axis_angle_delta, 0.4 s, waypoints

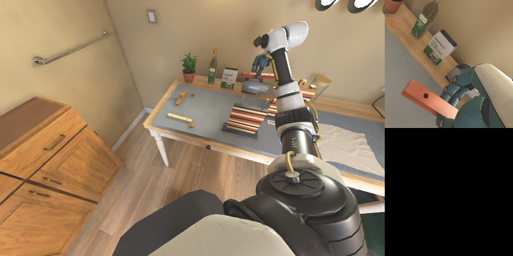R 482 -646 332, 0 0 -100, 87 -50 0, 17, tips 15 30 124, 24 61 125, 6 61 125, -10 43 56, -22 42 51. Base. Head -29 49. Camera 79 -43 666, 55 -31 -78, -48 -88 2

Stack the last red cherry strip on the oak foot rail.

position: 0.0 0.1 0.1; rotation: -0.90 -0.41 -0.13 0.1; gripper: 0.2; thumb: 0.0 1.9 -0.6; index: -0.2 -0.9 -0.3; middle: -0.1 -1.2 -0.6; ring: 0.0 0.0 0.0; little: 0.1 0.0 0.0
base: 4.4 10.4 -8.2
